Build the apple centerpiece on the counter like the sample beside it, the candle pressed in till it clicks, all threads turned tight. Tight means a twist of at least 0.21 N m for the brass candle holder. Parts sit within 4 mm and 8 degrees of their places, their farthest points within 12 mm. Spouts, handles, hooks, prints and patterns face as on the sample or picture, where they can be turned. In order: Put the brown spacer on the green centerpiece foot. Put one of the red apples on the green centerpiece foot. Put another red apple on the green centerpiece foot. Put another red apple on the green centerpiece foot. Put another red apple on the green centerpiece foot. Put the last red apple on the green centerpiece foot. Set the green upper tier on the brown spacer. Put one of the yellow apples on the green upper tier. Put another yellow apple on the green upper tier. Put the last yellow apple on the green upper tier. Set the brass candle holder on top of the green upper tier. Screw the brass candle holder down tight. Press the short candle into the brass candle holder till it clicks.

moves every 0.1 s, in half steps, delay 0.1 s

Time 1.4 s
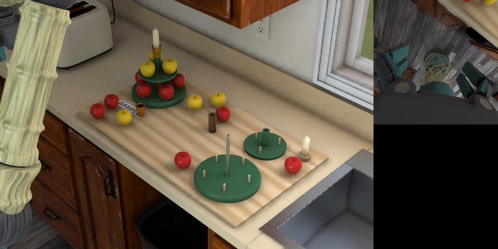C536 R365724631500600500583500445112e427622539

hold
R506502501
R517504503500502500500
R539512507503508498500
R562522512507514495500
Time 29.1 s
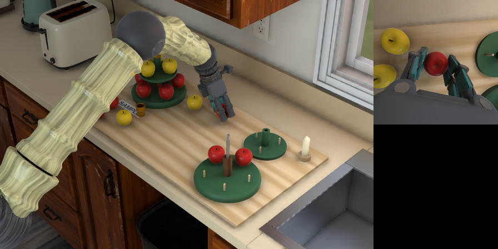C536 R522785659528595511537500407048e469662557

R540462411500468500500e553470389
R540464408498464501500
R537464407498464501500
R536466406500466500500
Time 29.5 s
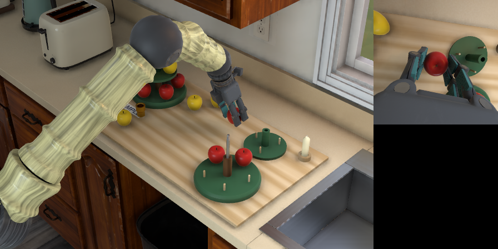C536 R531777639525595519559500420048e481656531

R535472404500466500500
R532474404498464501500e550512366
R528478402498464501500e546520364
R522484399500466500500e536524364
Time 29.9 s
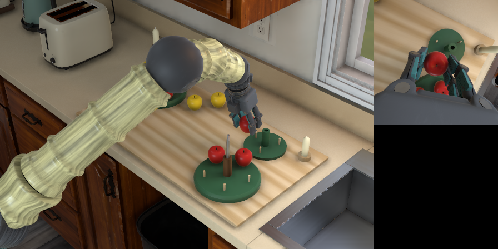C536 R539771618519595525579501439048e491658502

R512490396500466500500e529530364
R499498395498466501500e524536368
R490508397498466501500e517542372
R480520409497468500500e512542389
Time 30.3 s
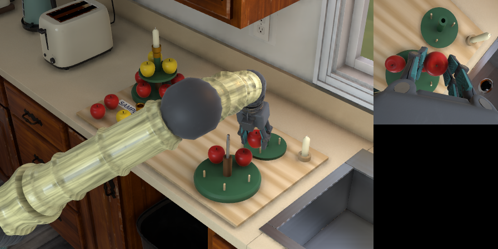C536 R541770595512595529592501461048e497666473

R472526422497470500500
R473522448498478501500
R480516472498488501500
R490508490
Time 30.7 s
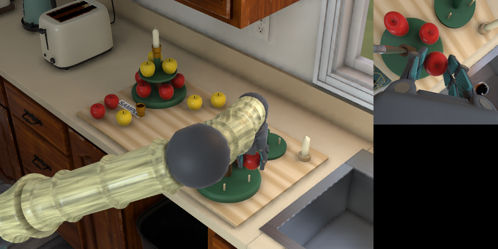C536 R536775580506595531598501481048e498673458

hold
hold
R497500500500500500500
hold
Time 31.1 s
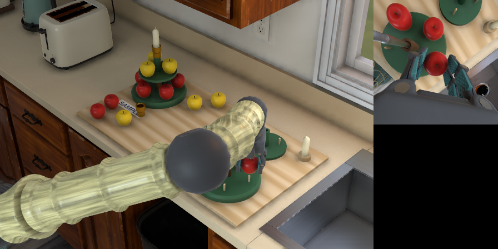C536 R536775580505595530598500481048e498673457

R500506503
R500516503
R500524503
R500528500
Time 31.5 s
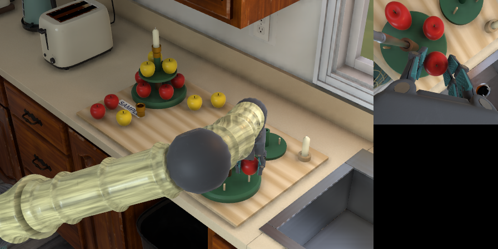C536 R536778580505595530598501481048e499673459

R499528498
R497526500e507512503
R498518501
R498512501500500500516
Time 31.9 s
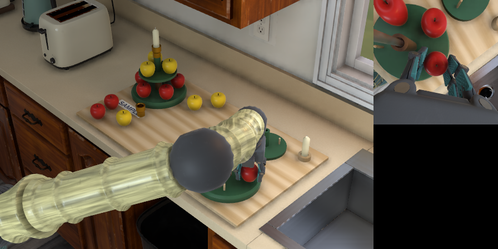C536 R536784580505595530598501481048e500675460

hold
hold
hold
R498496501
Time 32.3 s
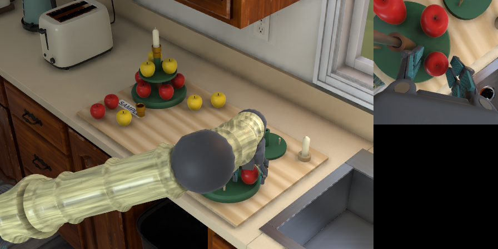C536 R536785580505595530598501481064e500675461

R498486501
R500472500
R501448502
R503430505e487484485
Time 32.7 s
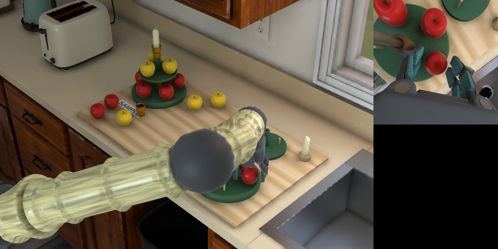C536 R536781580505595530598501481064e499673459

R512416514e489484491
R519412523e490480507
R515418546e493470535
R505432565e493466559
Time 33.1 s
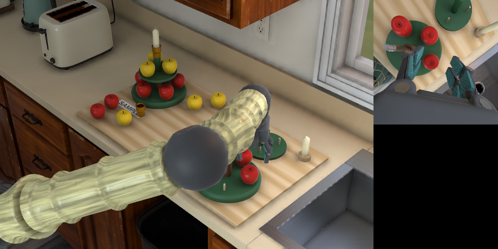C536 R539763584505595531598501481064e497669461

R478452579497504500500e488458577
R453470585496508501500e484454585
R435484581496510501500e478452587
R426492575494512499500e471452584
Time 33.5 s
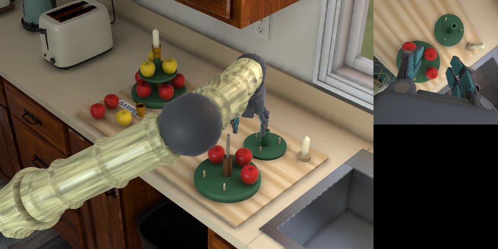C536 R533754601506596528597501478064e493659479

R419500569494514502500
R415502567494516502500
R415506563494518502500e458458586
R411506561492518503500e459464583
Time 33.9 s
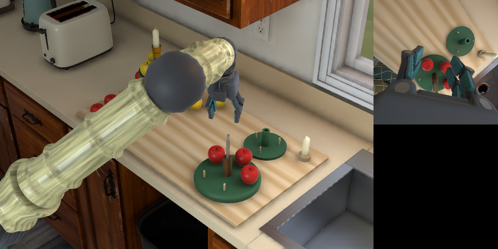C536 R515754616508597522594500466064e484648499

R408508558492518506500e457470584
R410510556492520506503e453472585
R409512555493520505503e451478584
R408512553493520505500e453482582
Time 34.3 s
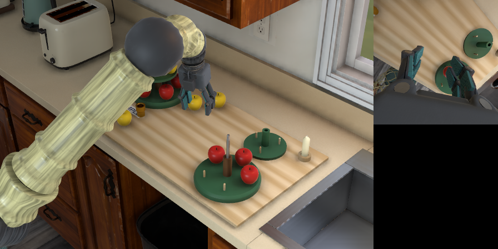C536 R495756629508599514588500453067e473642518

R408514553492520506500e452488581
R408514553492518506500e452492581
R408518553493518505500e453496575
R408516550495518506500
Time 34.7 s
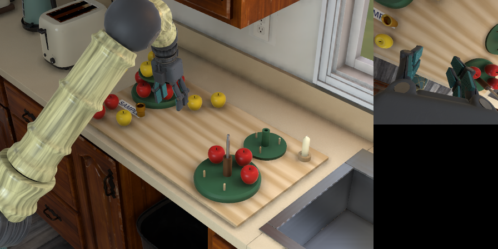C536 R474759640506600507580500440067e462640536

R407520549495516506500
R409522548495516506500
R408522550496514505500e456512566
R408524550496512505500e459516563
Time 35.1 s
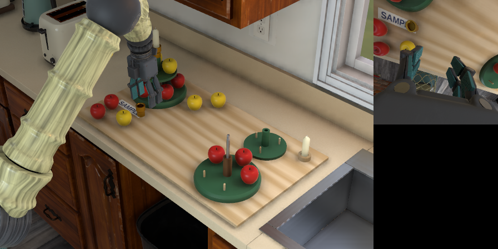C536 R454764651502600502572500430067e451641551

R409528548498510504500e456516563
R409530548500506503500e452516561
R409532548500504503500e452520561
R410534546e453524558
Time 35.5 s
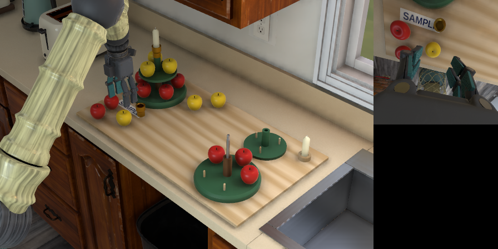C536 R434770662500600500567500426067e440645565

R421538544e455526554
R429538538e459526549
R451528527e472520537
R472518515e485512520
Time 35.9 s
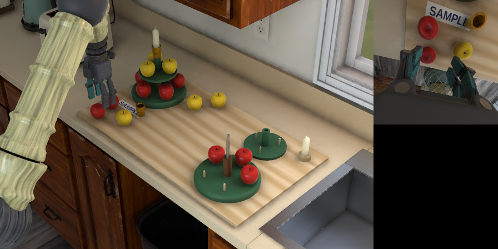C536 R417778670500600499567500425067e431650575

R489508505e496506508
Re500502503
R500500500
hold
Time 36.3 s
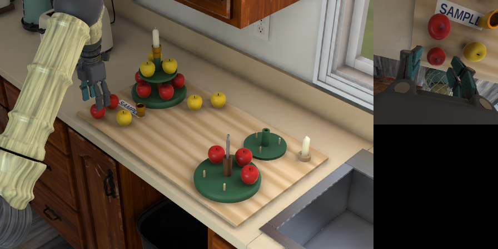C536 R415780672499600500566500425067e430651577

hold
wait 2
R502500499
hold
hold
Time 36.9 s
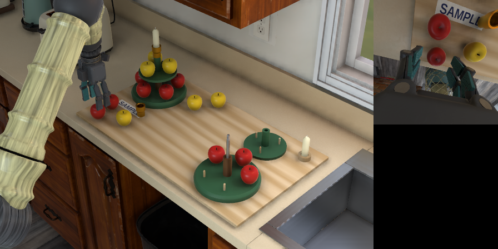C536 R415780672499600500567500425067e430651576

hold
R500508500
R500520500
R500538500
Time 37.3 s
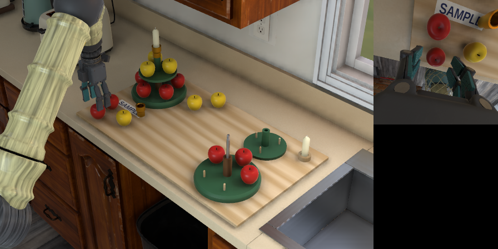C536 R415782672499600500567500425067e430652577

R500548500
R499542498e502520516
R499526498e504514509
R500510497e502506503
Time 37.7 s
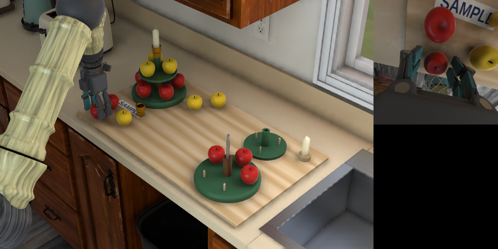C536 R415791672499600500567500425067e431656581

R500502500e501502502
hold
R500500500500500500460
R499500498500500500460
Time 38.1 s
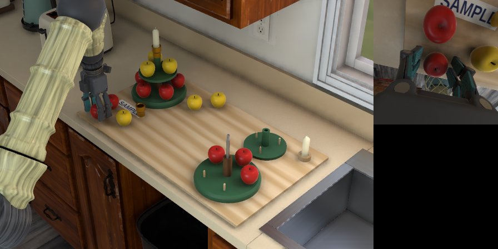C536 R415791672499600500567500425065e431656581

R499500498500500500460
R500500500500500500460
R500498500500500500490
R500486500500500500490
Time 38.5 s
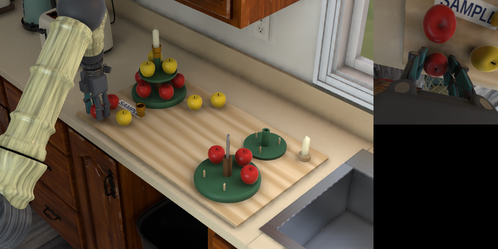C536 R415791672499600500567500425048e431656581

R499474496500500500490
R503464473
R512460447
R530460428e525450438
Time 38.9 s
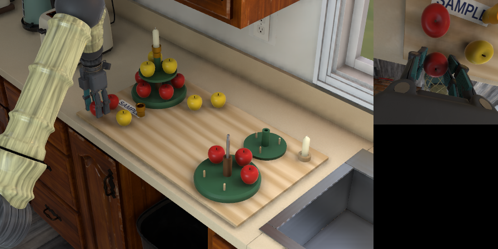C536 R416784666500600500567500425048e431650575

R545462419e536452430
R559468417e541458427
R567474418e544466427
R572480422e548474429
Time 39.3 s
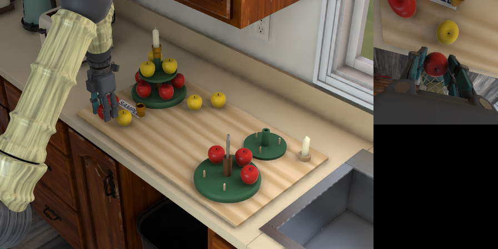C536 R428777648499600501567501425048e440640559

R577484426e547480432
R581488431e546484433
R582490432499500498500e546488433
R582492432e546492433
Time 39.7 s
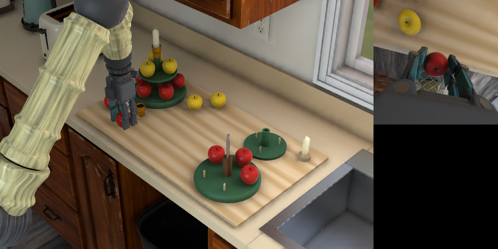C536 R446774633499600500567501426048e451636543

R583494434e544496434
R586496434e543500436
R586498434e543502436
R584500435e541504437
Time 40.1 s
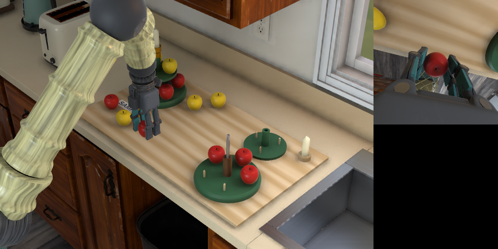C536 R465774618499600500567501426048e462636528

R584500435e539508438
R584502435e538510436
R584502435e535510436
R583504434e534512437
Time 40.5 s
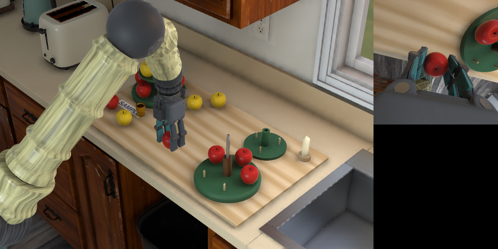C536 R484774604499600500567501426048e471638513

R579504432e531514436
R573506434e526514440
R563506440e522512448
R543502457e515508462
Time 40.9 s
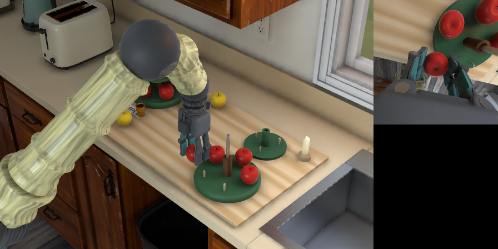C536 R500776589499600501567501426048e478642499

R525500473
R509500489
R502498499
hold
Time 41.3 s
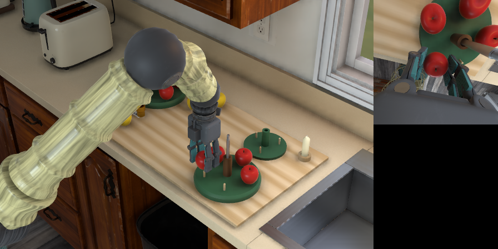C536 R504776586500600500567500426048e479642496

hold
hold
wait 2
R497500502
hold
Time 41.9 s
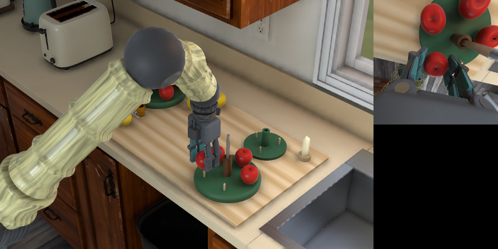C536 R503776586500600500567500426048e479642496

hold
hold
R500506500
R498516501
R500526503
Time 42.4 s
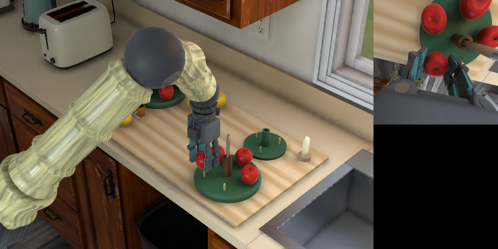C536 R503777586500600500567500426048e479642498

R500530500
R500528500
R498526501
R497520500
